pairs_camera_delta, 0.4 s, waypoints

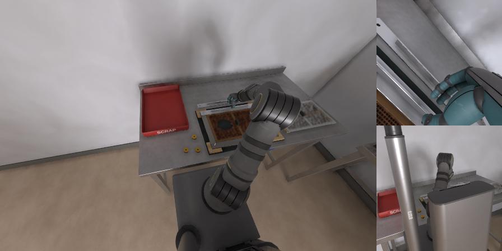R 274 -132 806, 1 58 82, -20 -80 57, 25, tips 13 21 104, 20 58 105, 6 58 105. Base. Head -12 54. Camera 629, 0 -58 -81

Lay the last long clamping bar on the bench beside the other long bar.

position x=+0 y=+4 z=+2 rotation rx=-0.4 ry=-0.4 rz=+0.1 grip=-5 thumb thumb_x=+0 thumb_y=+5 thumb_z=+0 index index_x=+0 index_y=-4 index_z=+0 middle middle_x=+0 middle_y=-5 middle_z=+0 | base forward=+0 left=+0 turn_left=+0.0 | head pan=-0.1 tilt=+0.0
